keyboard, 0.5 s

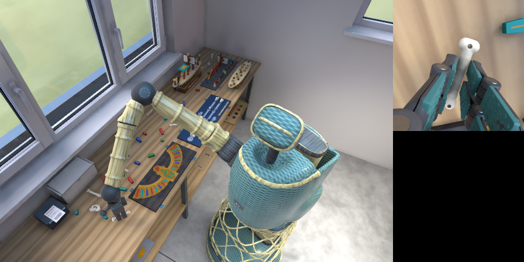R -384 1298 599, 0 100 -1, -50 1 87, 17. Base. Camera 1348, 1 73 68, 100 -1 0

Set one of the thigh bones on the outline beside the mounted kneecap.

> d47 r28 s47 e13 x2
